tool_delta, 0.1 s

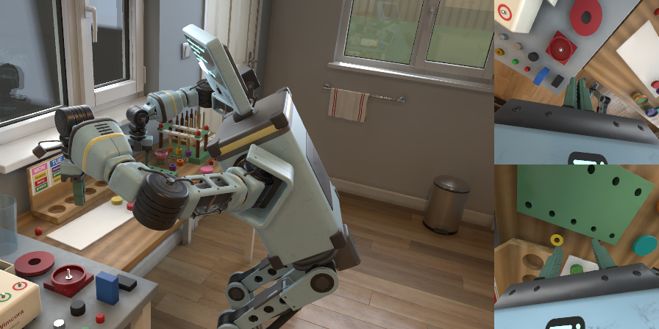R -376 741 1655, 0 100 1, 99 0 16, 55. L -377 558 1006, 0 100 -1, -5 1 100, 3. Base. Camera 832, 3 39 92, 100 -9 0

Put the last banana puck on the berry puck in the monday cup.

R448480505500499500500 L500500500500500500504 B500500500
